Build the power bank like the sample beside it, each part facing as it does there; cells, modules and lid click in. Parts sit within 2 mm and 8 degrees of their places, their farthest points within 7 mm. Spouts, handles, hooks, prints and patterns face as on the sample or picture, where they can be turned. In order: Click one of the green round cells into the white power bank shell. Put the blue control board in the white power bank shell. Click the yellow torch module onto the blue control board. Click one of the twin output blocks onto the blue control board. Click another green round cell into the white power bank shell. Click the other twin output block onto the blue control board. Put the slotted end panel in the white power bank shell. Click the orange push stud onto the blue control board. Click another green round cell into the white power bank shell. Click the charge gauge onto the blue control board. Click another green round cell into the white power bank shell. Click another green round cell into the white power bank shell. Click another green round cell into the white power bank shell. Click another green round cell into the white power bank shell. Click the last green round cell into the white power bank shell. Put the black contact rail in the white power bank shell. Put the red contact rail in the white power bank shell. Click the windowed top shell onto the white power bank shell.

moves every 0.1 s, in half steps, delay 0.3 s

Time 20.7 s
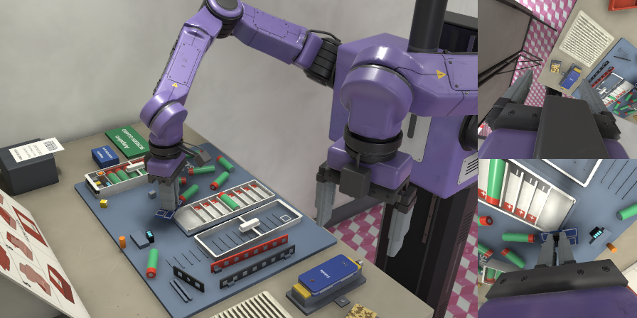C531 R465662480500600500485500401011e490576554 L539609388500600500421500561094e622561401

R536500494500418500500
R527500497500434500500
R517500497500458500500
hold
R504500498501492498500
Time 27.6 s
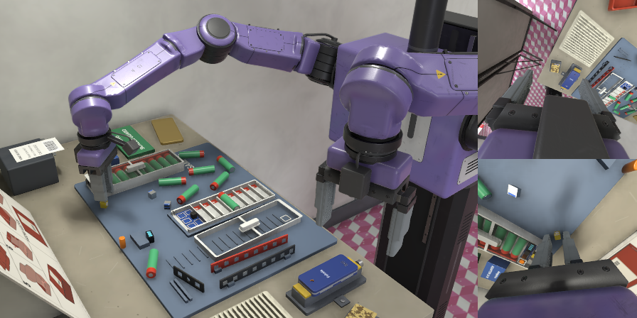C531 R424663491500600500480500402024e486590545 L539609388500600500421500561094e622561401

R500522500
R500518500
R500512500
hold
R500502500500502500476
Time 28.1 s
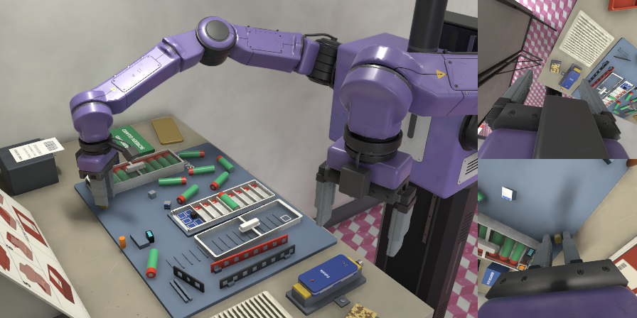C531 R424666491500600500477500403024e485591545 L539609388500600500421500561094e622561401

hold
hold
hold
R502498501
R502494501
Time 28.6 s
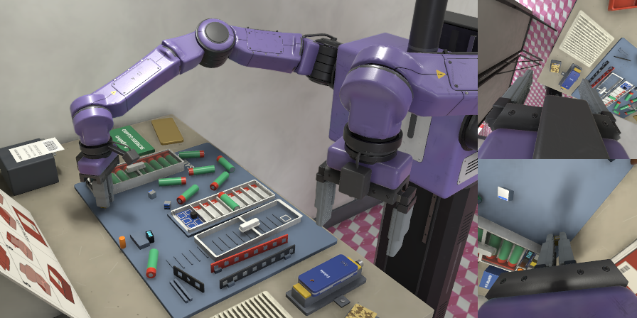C531 R424668491500600500476500403011e485592544 L539609388500600500421500561094e622561401

R503486500
R507470497500508500500
R515456493500522500500
R530452489500546500500e511458513
R548460485500568500500e513452517
R561474480500586500500
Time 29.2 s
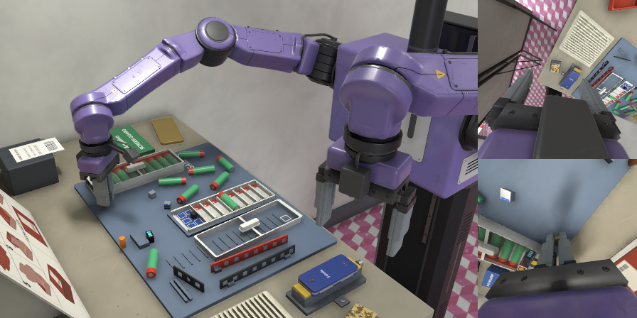C531 R425665491500600500474500403011e486590545 L539609388500600500421500561094e622561401

R568488477500596500500
R571496477500602500500
R571500477500604500500
R573500476500604500500
R572500475500604500500
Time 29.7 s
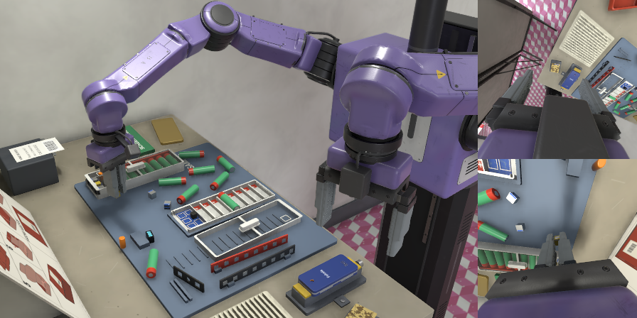C531 R435659487500600500430500429011e488581549 L539609388500600500421500561094e622561401

R572498475498604499500
R572500475498604499500e514472498
R572498475500604500500
R573500476500604500500
R572500475500604500500
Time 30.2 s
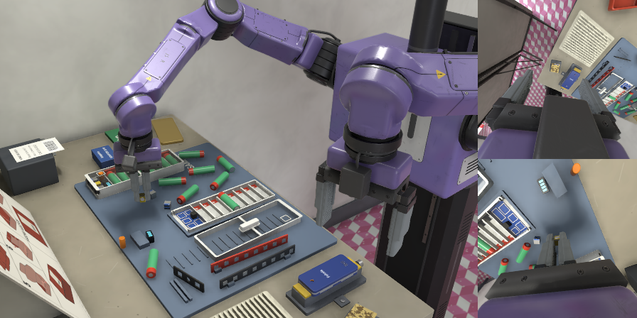C531 R449659483500600500401500488011e490577550 L539609388500600500421500561094e621561401

R571500477500602500500
R561500480500590500500
R549498483500574500500
R533500489500548500500
R517500493498528499500
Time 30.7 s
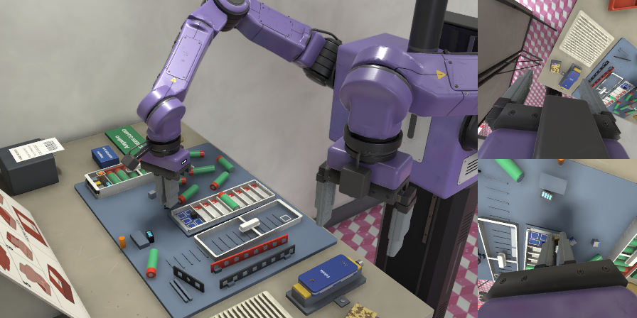C531 R465659477500600500422500563011e494570548 L539609388500600500421500561094e621561401

R508504499
R503508500
R500514500
R500518500
R500518500
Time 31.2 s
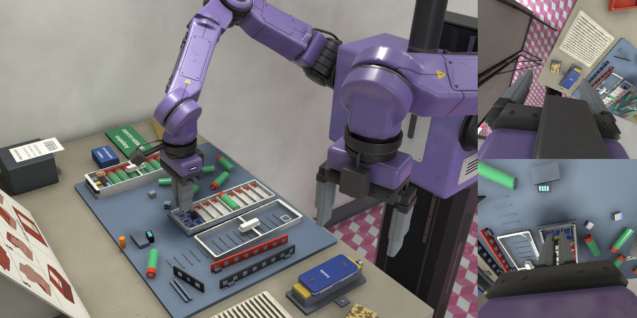C531 R470659475500600500443500582011e494569548 L539609388500600500421500561094e621561401

R500514500
hold
hold
hold
R499502502
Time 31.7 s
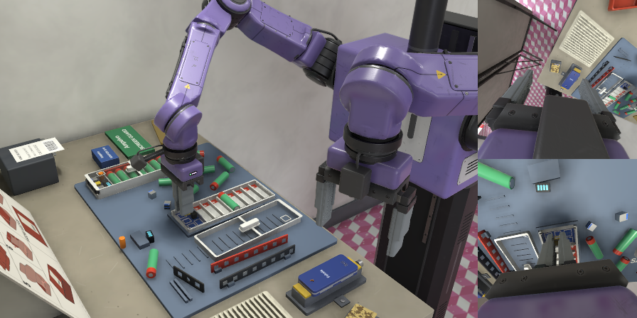C531 R471662475500600500444500583011e494570547 L539609388500600500421500561094e622561401

R499506502
R500512503
R500516503
R500518500
R500518500
R500518500
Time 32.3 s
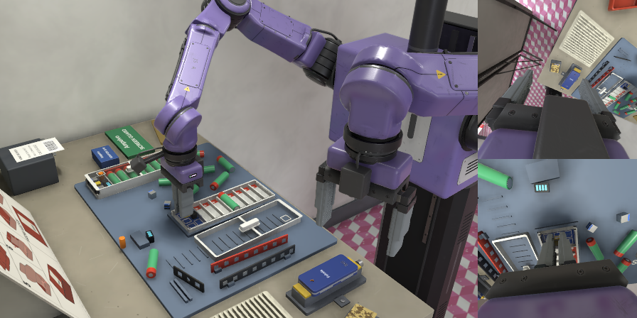C531 R470664475500600500444500583011e493571547 L539609388500600500421500561094e622561401

R500514500
hold
hold
hold
hold
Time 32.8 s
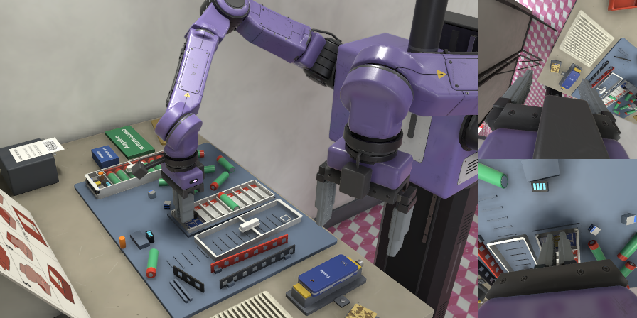C531 R471667475500600500444500583011e492572546 L539609388500600500421500561094e622561401

hold
hold
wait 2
R502502501500500500510
R502498501500500500506
R502494501
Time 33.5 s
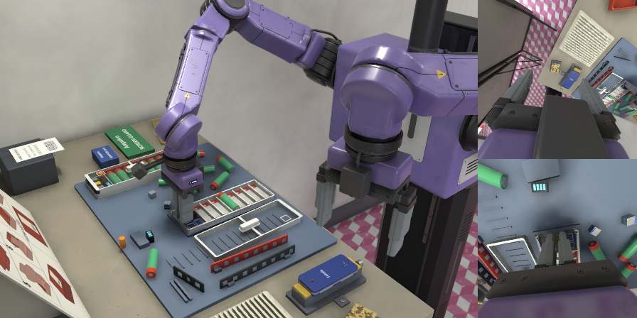C531 R470667475500600500444500583011e492573546 L539609388500600500421500561094e622561401

R500484500
R500476500
R503478502
R507486505500500500483
R507498505
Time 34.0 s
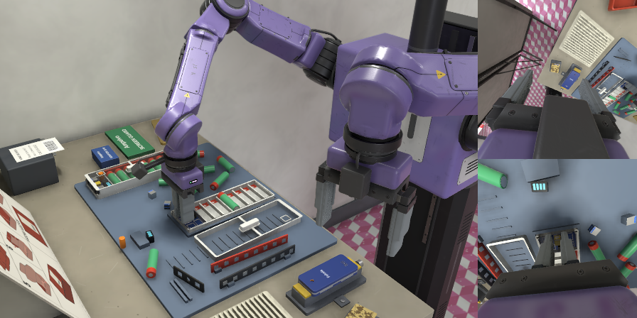C531 R470667475500600500444500583017e493572546 L539609388500600500421500561094e622561401

R503504502
R502510501
R502514501
R502520501e498504489
R500526500
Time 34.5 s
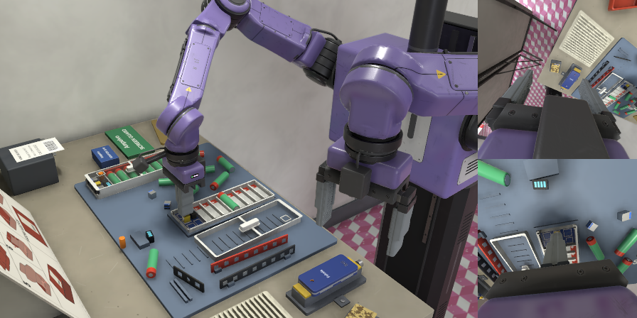C531 R471664476500600499444501583000e493571548 L539609388500600500421500561094e622561401

R500530500
R500538500
R499540502
hold
R499534502
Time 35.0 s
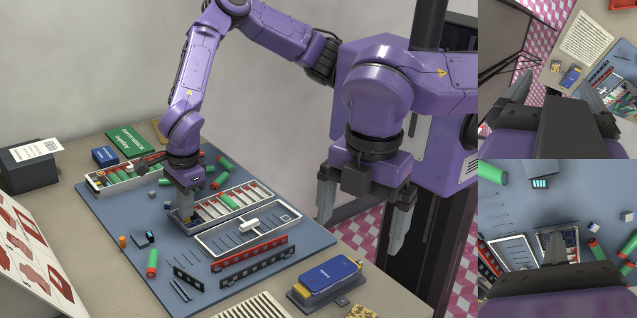C531 R471666476499600499444501583000e493571547 L540608388500600500421500561094e621561401

R499530502
R499528502502500497500
hold
hold
hold
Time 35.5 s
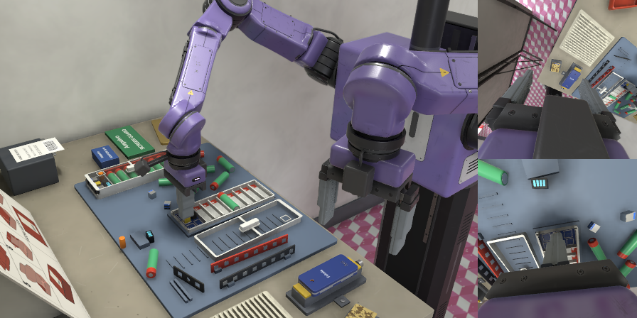C531 R471666476499600499444500583000e493571546 L540609388500600500421500561094e622561401

R499512502
R499498502
R497490505501504498500
R491486509500510500500
R480480520500528500500
R467478536500548500527
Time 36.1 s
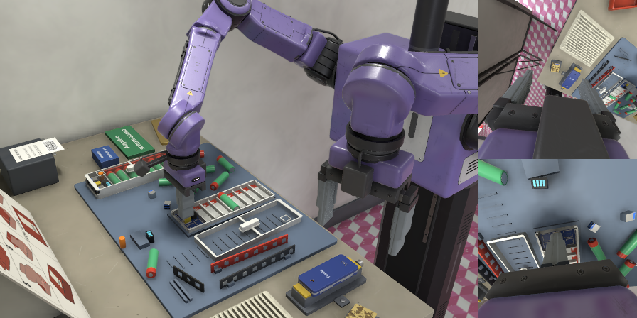C531 R471666476500600500444500583000e493571547 L539609388500600500421500561094e622561401

R452482549500570500500
R444490558500582500500
R446496555500578500500
R457500546500564500500
R472500529500540500500e503496510
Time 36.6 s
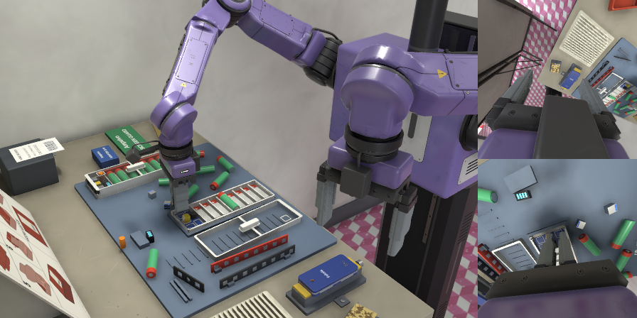C531 R466662482500600500469500595027e493570553 L539609388500600500421500561094e622561401

R486500517502522501500e503494502
hold
R499504502
R500508500500500500500
R500512500
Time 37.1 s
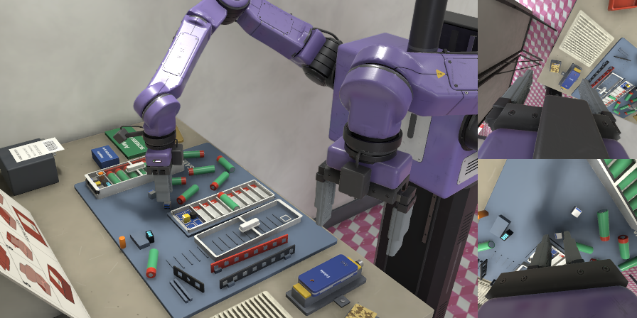C531 R458662489500600499505501600027e494569556 L539609388500600500421500561094e622561401

R500510500
R500508500
hold
hold
hold
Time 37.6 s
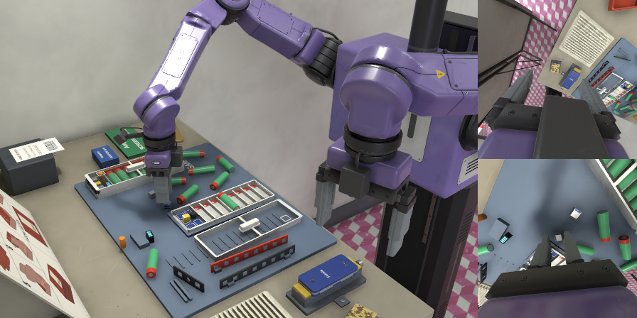C531 R458664490500600500506500600027e493570555 L539609388500600500421500561094e622561401

R503504500500502500500
R503510500
R504518501
R502524501500502500500
R502522501
hold
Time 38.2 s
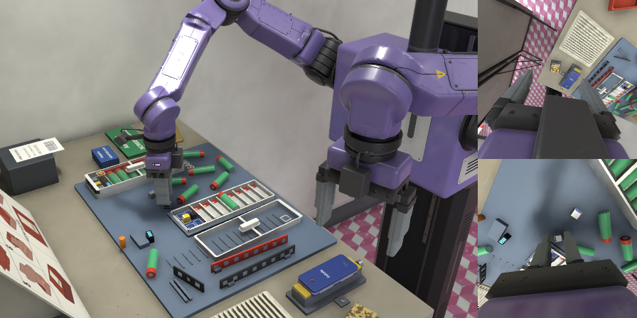C531 R459665489500600500507500600027e493570555 L539609388500600500421500561094e622561401

R500506500
R500500500500500500473
R500500500
hold
hold
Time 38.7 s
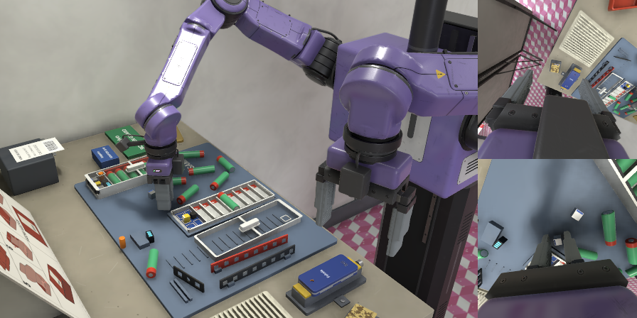C531 R459668490500600500508500600025e492572554 L539609388500600500421500561094e622561401

hold
R500494500
R500488500
R500472500
R501462498500504500500
R506462495500518500500
R513470489500536500500
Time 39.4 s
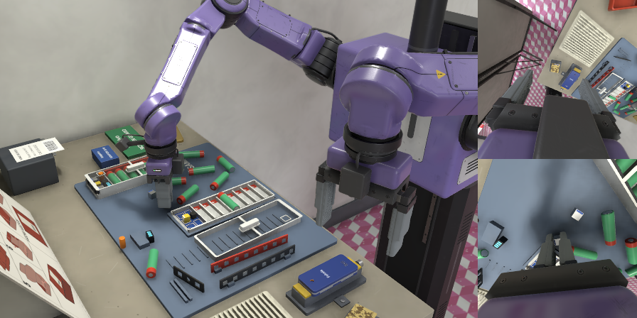C531 R459667490500600500508500600013e493571555 L539609388500600500421500561094e622561401

R523482482500560500500
R527492475500580500500
R533498472500592500500e515480469
R533500472500596500500
R530500475500584500500
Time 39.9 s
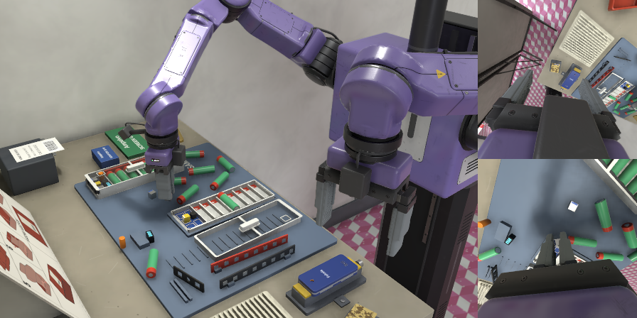C531 R461661488500600500529500596013e495567554 L539609388500600500421500561094e622561401

R525500479500570500500
R515500486500546500500
hold
R502500497498510499500
R501502498
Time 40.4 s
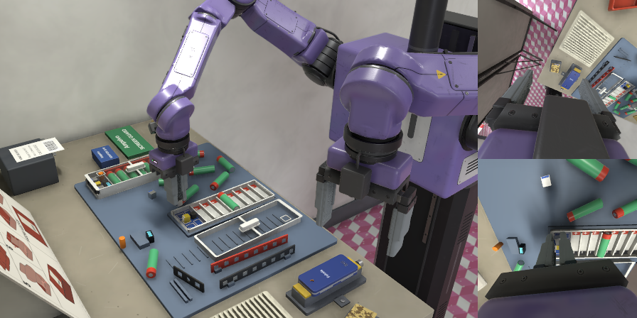C531 R467661483500600500576500565013e497564549 L539609388500600500421500561094e622561401

R500506500
R500510500
R500510500
R500508500
hold
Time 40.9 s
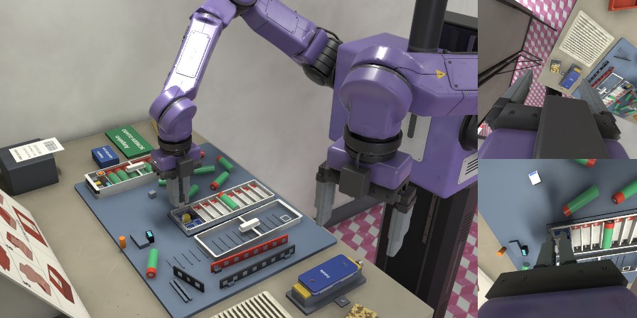C531 R467661482500600499583500556013e497564548 L539609388500600500421500561094e622561401

hold
hold
R500504500
R501508498
R501512498
R501516498
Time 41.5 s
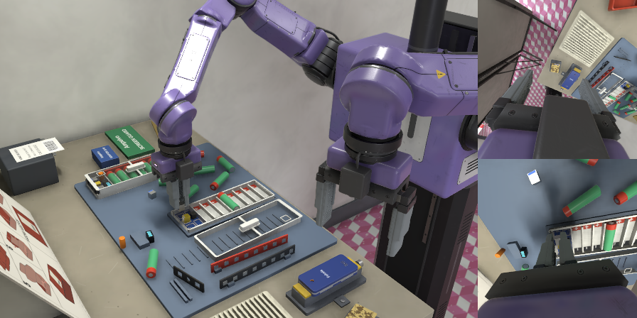C531 R467663482500600499583500556013e497565548 L539609388500600500421500561094e622561401

R500518500
R502520501
R500518500
R500514500
R500508500
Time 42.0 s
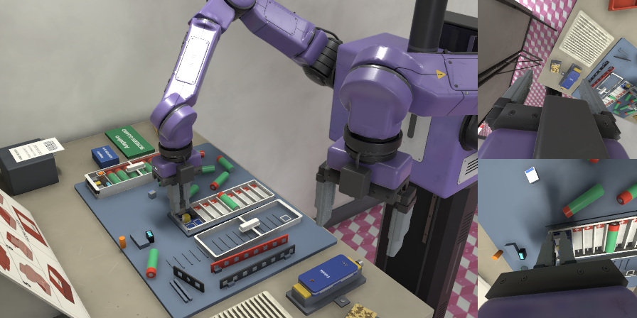C531 R468665481500600499583500556013e496566547 L539609388500600500421500561094e622561401

hold
hold
R499504502503500500510
R499498502503500500506
R499488502
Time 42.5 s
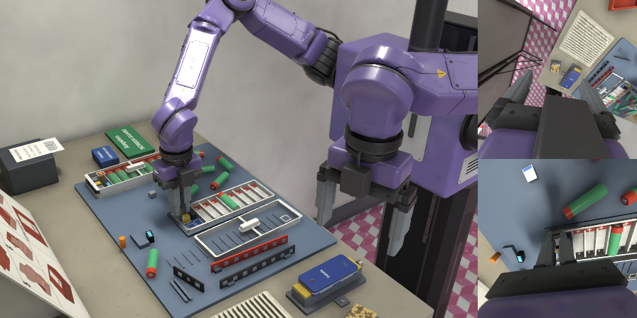C531 R468667481500600499583501556013e496567547 L539609388500600500421500561094e622561401

R500476500500500500500
R503476495
R505486493500500500481
R505496493500500500500
R502504494
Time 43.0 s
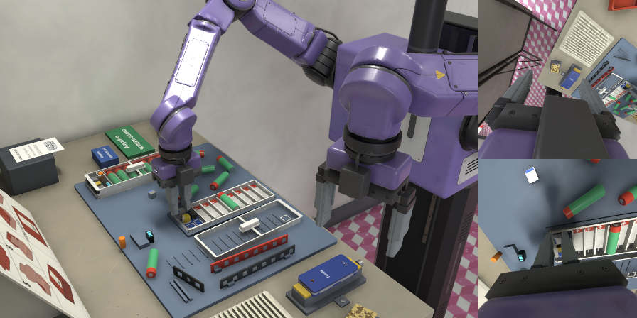C531 R467665481500600500583500556019e496566547 L539609388500600500421500561094e622561401

R501510498
R500514500
R500520500
R500526500
R500530500
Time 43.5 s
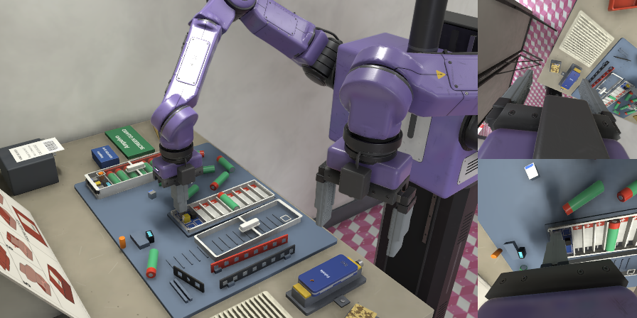C531 R468665480500600500583500556000e497566546 L539609388500600500421500561094e622561401

R500538500
R500540500
hold
R499534502
R499530502
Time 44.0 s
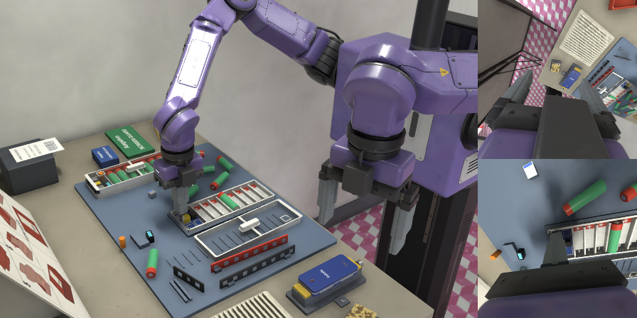C531 R468666480499600499583501556000e496567545 L540608388500600500421500561094e622561401

hold
hold
hold
hold
R500512500
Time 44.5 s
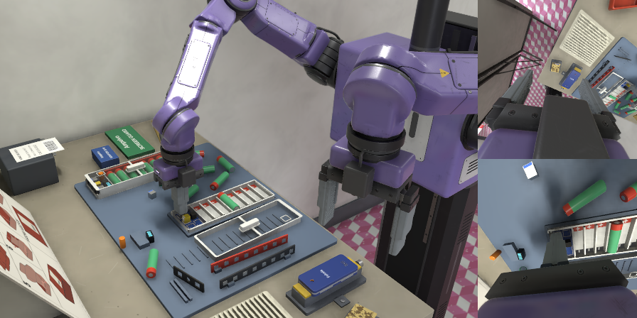C531 R468666480499600500583501556000e496567545 L540609388500600500421500561094e622561401

R499496502
R497490508501502498500
R495482521500508500500e509484519
R488472551500520500500e513474541
R481464585500534500540e518468567
R472468618500548500540e520470593
R467480636500554500540e523476602
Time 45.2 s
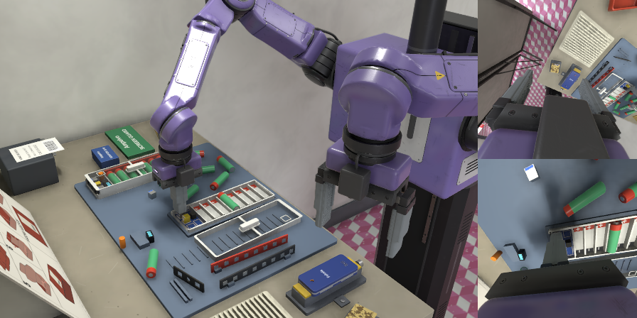C531 R467665482500600500584500555000e497565548 L539609387500600500421500561094e622561401

R469490630500552500539e522484592
R475498610501544498500
R485500573501530498500
R491500540501518498500
R496504517
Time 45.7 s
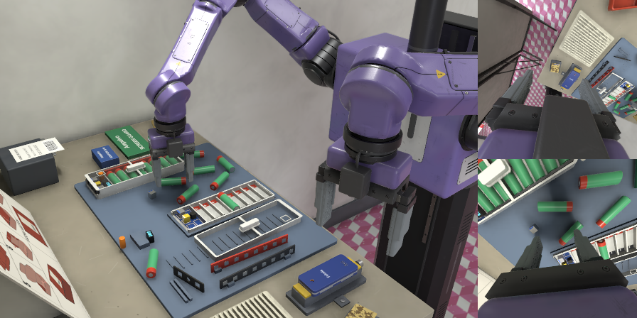C531 R462660503500600499596501528076e501561564 L539609388500600500421500561094e622561401

R497506505
R499512502
R500516500
R500516500
R500512500
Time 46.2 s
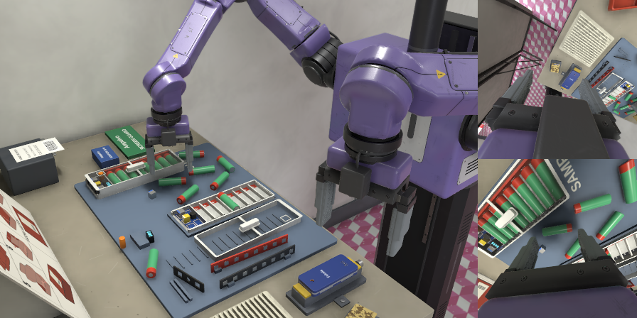C531 R460660513500600500599500514077e502561570 L539609388500600500421500561094e622561401

hold
hold
hold
R503504500
R503510500
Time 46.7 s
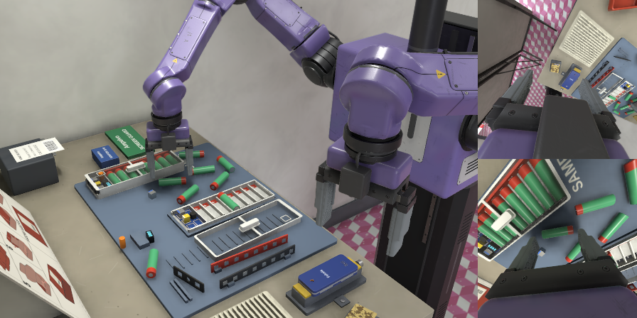C531 R460662513500600500599500514077e501561570 L539609388500600500421500561094e622561401

R503514500
R502518501
R500518500
R500518500
R500514500
R500510500
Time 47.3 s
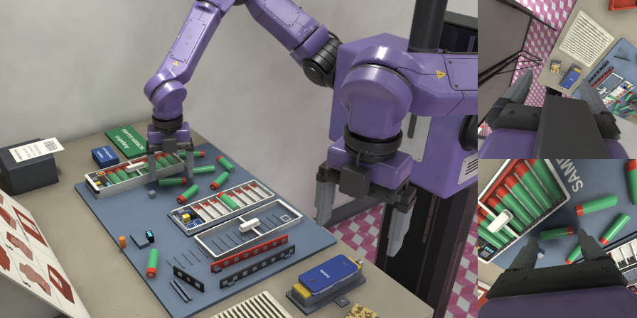C531 R460665513500600500599500514077e500562569 L539609388500600500421500561094e622561401

hold
R500502500500500500460
R500500500500500500460
R500500500500500500460
R500500500500500500490
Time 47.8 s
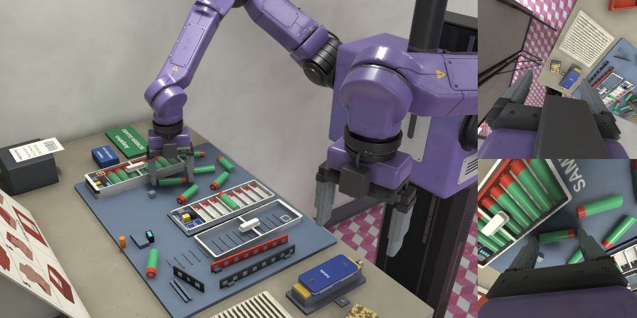C531 R460667513500600500599500514077e499563569 L539609388500600500421500561094e622561401

R500500500500500500490
R500494500499500502490
R500488500
R500470500
R503456500500498500500
R510452497501488498500
R517458493501476498500
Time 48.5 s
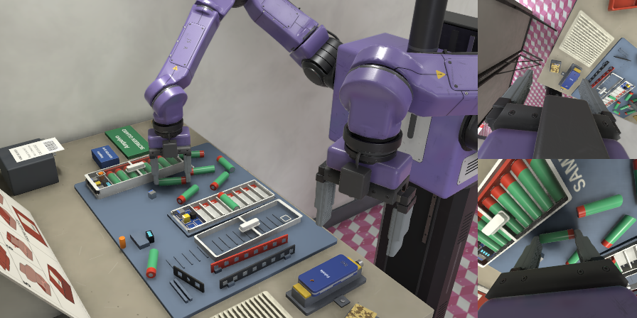C531 R460667513500600499599500514065e500563569 L539609388500600500421500561094e622561401

R532474486500452500500
R547488479500430500500
R559496473500412500500
R565500471500404500500
R569500468500400500500e504494498
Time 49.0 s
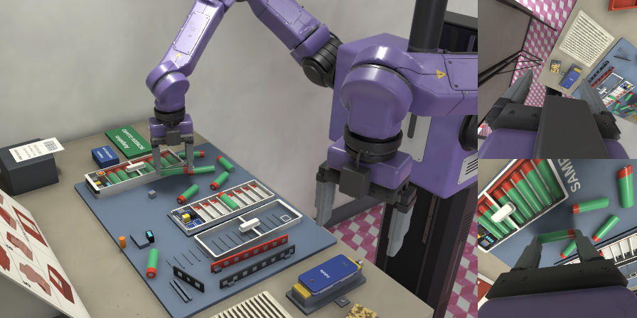C531 R463659512500600500597500525065e503560571 L539609388500600500421500561094e622561401

R569500468500398500500e503494495
R569500468500396500500e501494491
R569500468500396500500
R569500468498396499500
R569500468498398499500
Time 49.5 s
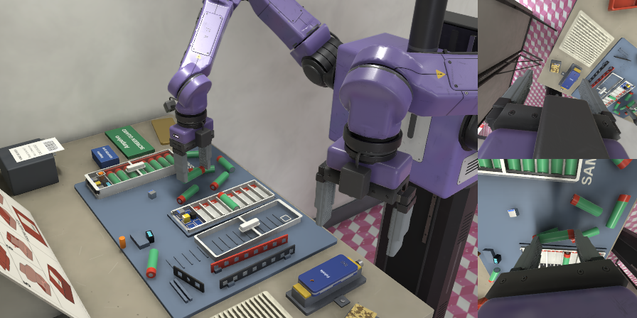C531 R477658505500600500554500584065e504559571 L539609388500600500421500561094e622561401

R568498470498398499500
R567498472500400500500
R560500474500412500500
R550500479500428500500
R532500486501452498500
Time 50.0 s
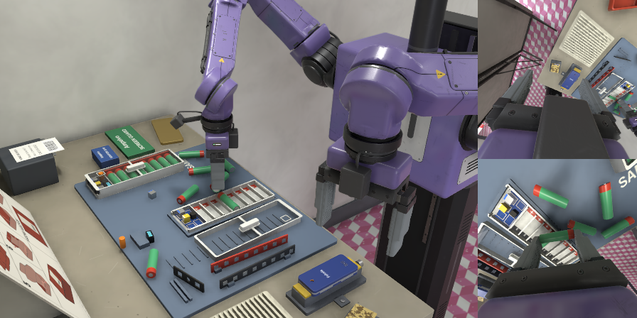C531 R491658499500600500483500599065e503559569 L539609388500600500421500561094e622561401

R517500493500472500500
R507502497
R503506500
R500512500
R500516500
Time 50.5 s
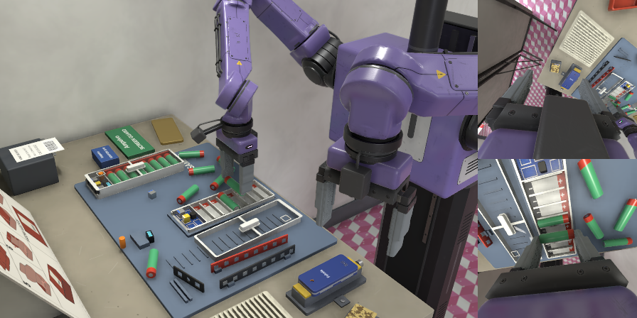C531 R499658495500600500445500583065e502559567 L539609388500600500421500561094e622561401

R500516500
hold
R500506500
hold
hold
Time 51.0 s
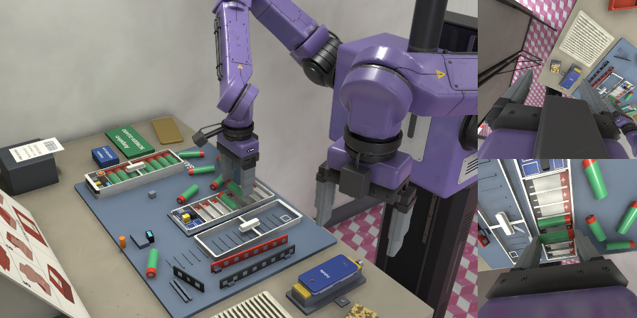C531 R499661495500600500443500582065e501560565 L539609388500600500421500561094e622561401

hold
R501502498
R502506497
R502510497
R501514498
R500516500e500500490
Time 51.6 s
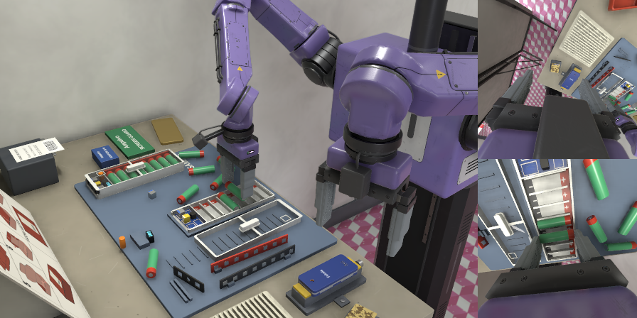C531 R500662495500600500443500582065e501560565 L539609388500600500421500561094e622561401

R499516502
R500516500
R502516501
R500514500
R500512500
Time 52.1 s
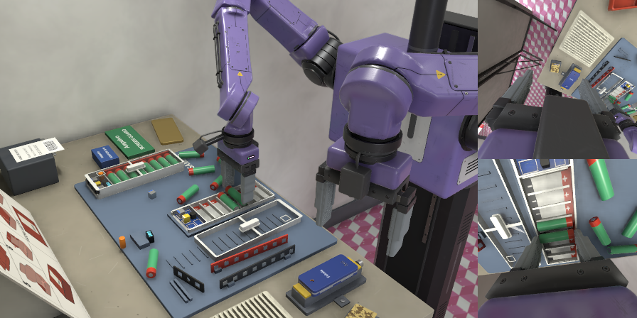C531 R500665495500600500443500582065e501560563 L539609388500600500421500561094e622561401

R500508500
hold
hold
hold
R500502500500500500510
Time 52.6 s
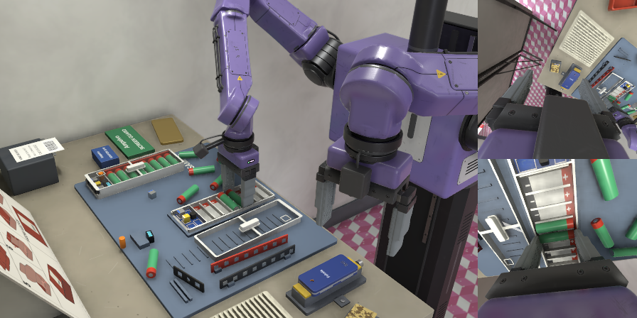C531 R500667495500600500444500583065e500561562 L539609388500600500421500561094e622561401

R500498500500500500506
R500486500
R500474500
R497476498
R495486497500500500460
R494498498500500500460
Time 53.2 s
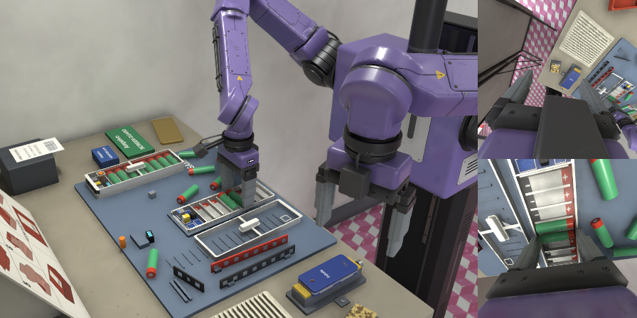C531 R500665495500600500444500583071e500561563 L539609388500600500421500561094e622561401

R497504498500500500460
R498510499
R500514500
R500518500
R500520500
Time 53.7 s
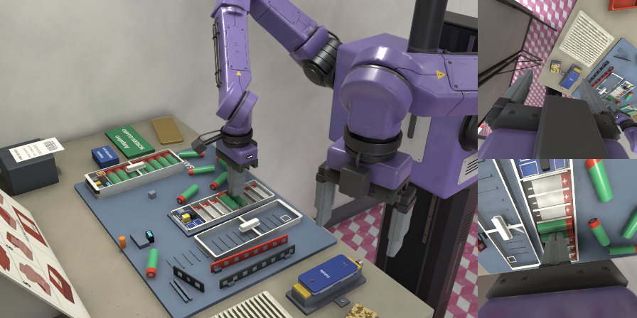C531 R499664494500600500443500582000e501560563 L539609388500600500421500561094e622561401

R500522500
R500528500
R500530500501500498500
hold
hold
